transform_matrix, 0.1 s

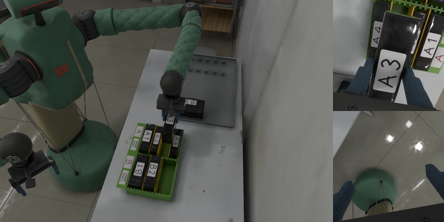R 484 -499 234, 0 0 -100, -32 -95 0, 110. L 719 -3 200, 0 0 -100, -95 -30 0, 44. Camera 1077 -667 1104, -33 58 -75, 86 50 1
right matrix: 0.947 -0.322 -0.003 0.484 -0.322 -0.947 0.004 -0.499 -0.004 -0.003 -1.000 0.234; gripper: 0.110
left matrix: 0.300 -0.954 -0.001 0.719 -0.954 -0.300 0.001 -0.003 -0.001 0.001 -1.000 0.200; gripper: 0.044

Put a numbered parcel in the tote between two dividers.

right matrix: 0.947 -0.322 -0.003 0.485 -0.322 -0.947 0.003 -0.498 -0.004 -0.002 -1.000 0.234
left matrix: 0.324 -0.946 -0.002 0.715 -0.946 -0.324 0.002 -0.024 -0.002 0.001 -1.000 0.183; gripper: 0.034
